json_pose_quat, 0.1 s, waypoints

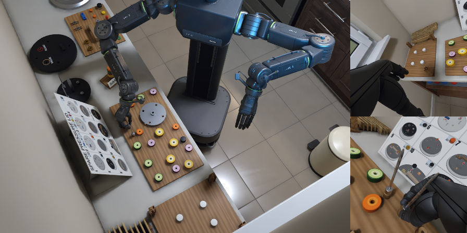R 566 -216 40, 10 28 -96, 94 -34 0, 7, tips 12 27 104, 21 46 105, 5 49 105, -8 33 52, -18 33 47. L 483 279 316, 0 0 -100, -100 0 0, 81, tips 13 10 103, 18 -89 104, 3 -90 105, -11 -90 102, -24 -88 86. Base. Camera 1185 221 1515, -45 -14 -88, -34 94 2
{"right": {"position": [0.566, -0.216, 0.040], "rotation": [0.086, -0.811, -0.567, -0.121], "gripper": 0.007, "thumb": [0.012, 0.027, 0.104], "index": [0.021, 0.046, 0.105], "middle": [0.005, 0.049, 0.105], "ring": [-0.008, 0.033, 0.052], "little": [-0.018, 0.033, 0.047]}, "left": {"position": [0.483, 0.279, 0.316], "rotation": [0.001, 0.707, -0.707, -0.001], "gripper": 0.081, "thumb": [0.013, 0.010, 0.103], "index": [0.018, -0.089, 0.104], "middle": [0.003, -0.090, 0.105], "ring": [-0.011, -0.090, 0.102], "little": [-0.024, -0.088, 0.086]}, "base": [0.000, 0.000, 0.000]}

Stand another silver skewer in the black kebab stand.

{"right": {"position": [0.565, -0.221, 0.062], "rotation": [0.086, -0.813, -0.564, -0.119], "gripper": 0.000, "thumb": [0.013, 0.037, 0.101], "index": [0.019, 0.041, 0.103], "middle": [0.005, 0.043, 0.103], "ring": [-0.008, 0.033, 0.050], "little": [-0.017, 0.034, 0.047]}, "left": {"position": [0.483, 0.278, 0.316], "rotation": [0.000, 0.707, -0.707, -0.001]}, "base": [0.000, -0.001, 0.001]}
